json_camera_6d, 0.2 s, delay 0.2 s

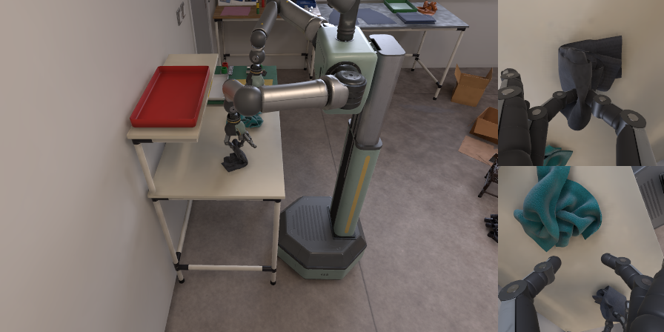R 23 -348 1674, -7 74 67, 85 40 -35, 52, tips 0 -36 145, 23 102 130, 0 34 147, -23 101 131. L -59 -92 1519, 4 71 70, -96 22 -16, 3, tips 0 12 143, 23 -84 143, 0 -8 146, -23 -78 145. Base. Camera 1039, -2 -74 -67
{"right": {"position": [0.023, -0.348, 1.674], "rotation": [0.524, -0.546, 0.654, 0.849, 0.395, -0.350], "gripper": 0.052, "thumb": [0.000, -0.036, 0.145], "index": [0.023, 0.102, 0.130], "middle": [0.000, 0.034, 0.147], "ring": [-0.023, 0.101, 0.131]}, "left": {"position": [-0.059, -0.092, 1.519], "rotation": [0.268, 0.665, -0.697, -0.962, 0.218, -0.163], "gripper": 0.003, "thumb": [0.000, 0.012, 0.143], "index": [0.023, -0.084, 0.143], "middle": [0.000, -0.008, 0.146], "ring": [-0.023, -0.078, 0.145]}, "base": [0.000, 0.000, 0.000]}

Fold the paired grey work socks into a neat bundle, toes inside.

{"right": {"position": [0.023, -0.348, 1.674], "rotation": [0.524, -0.546, 0.654, 0.849, 0.395, -0.350], "gripper": 0.053, "thumb": [0.000, -0.036, 0.145], "index": [0.023, 0.102, 0.129], "middle": [0.000, 0.035, 0.146], "ring": [-0.023, 0.104, 0.128]}, "left": {"position": [-0.081, -0.061, 1.528], "rotation": [0.269, 0.668, -0.694, -0.961, 0.233, -0.148], "gripper": 0.000, "thumb": [0.000, -0.009, 0.132], "index": [0.023, -0.089, 0.140], "middle": [0.000, 0.026, 0.124], "ring": [-0.023, -0.078, 0.145]}, "base": [0.000, 0.000, 0.000]}
